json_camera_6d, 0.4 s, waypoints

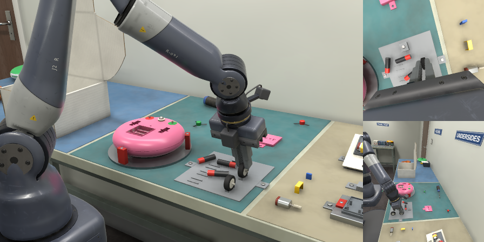R 139 90 909, 22 79 57, 80 19 -57, 11. Base. Camera 464, -5 -93 -36
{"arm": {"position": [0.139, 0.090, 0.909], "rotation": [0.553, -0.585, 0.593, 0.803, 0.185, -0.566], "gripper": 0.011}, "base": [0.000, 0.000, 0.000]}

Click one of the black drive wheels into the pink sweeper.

{"arm": {"position": [0.105, 0.027, 0.913], "rotation": [0.560, -0.580, 0.591, 0.799, 0.189, -0.571], "gripper": 0.000}, "base": [0.001, 0.000, 0.001]}
